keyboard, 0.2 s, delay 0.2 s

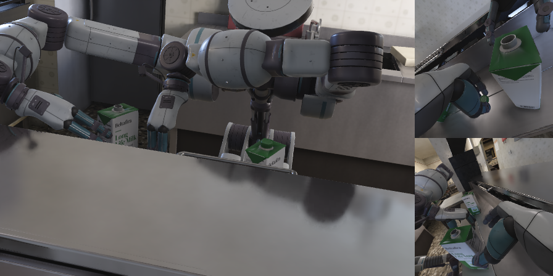R -241 521 1138, 58 62 53, 68 0 -74, 91, tips 22 2 153, 30 113 155, 6 113 154. L -76 604 1179, 1 100 0, 12 0 99, 18, tips 22 -37 153, 30 -76 154, 5 -75 154. Camera 689, 3 42 91, 100 -8 0

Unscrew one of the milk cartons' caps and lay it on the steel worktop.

L> f18 s1 e7 x15
